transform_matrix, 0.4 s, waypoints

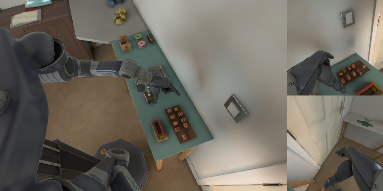R 346 -328 239, 41 27 -87, 19 -96 -20, 96, tips 15 -12 123, 21 106 124, 4 106 125, -13 107 122, -28 104 102. L 458 105 190, 13 -36 -92, -98 9 -17, 72, tips 15 12 123, 15 -106 124, 6 -43 74, -10 -40 66, -21 -39 60. Base. Camera 281 -225 855, 10 49 -86, 94 -32 -8
right matrix: 0.893 0.192 0.407 0.346 0.085 -0.960 0.265 -0.328 0.442 -0.202 -0.874 0.239; gripper: 0.096; thumb: 0.015 -0.012 0.123; index: 0.021 0.106 0.124; middle: 0.004 0.106 0.125; ring: -0.013 0.107 0.122; little: -0.028 0.104 0.102
left matrix: -0.145 -0.981 0.131 0.458 -0.930 0.090 -0.357 0.105 0.338 -0.174 -0.925 0.190; gripper: 0.072; thumb: 0.015 0.012 0.123; index: 0.015 -0.106 0.124; middle: 0.006 -0.043 0.074; ring: -0.010 -0.040 0.066; little: -0.021 -0.039 0.060
base: 0.000 0.000 0.000

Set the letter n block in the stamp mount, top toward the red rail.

right matrix: 0.893 0.192 0.407 0.345 0.086 -0.961 0.264 -0.328 0.442 -0.201 -0.874 0.239
left matrix: -0.099 -0.991 0.092 0.462 -0.931 0.059 -0.360 0.105 0.351 -0.121 -0.929 0.159; gripper: 0.055; thumb: 0.015 0.000 0.124; index: 0.015 -0.093 0.125
